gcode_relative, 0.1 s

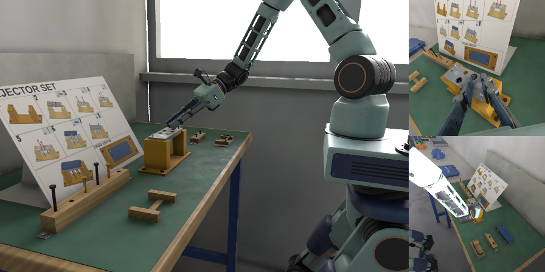R 566 -21 125, 57 60 -56, 73 -69 1, 20. Base. Camera 140 865 346, 33 -91 -26, -94 -34 2

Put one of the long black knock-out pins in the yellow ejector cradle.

G91 G1 X1.4 Y14.0 Z7.6 A0.1 B0.0 C0.9 S25.9
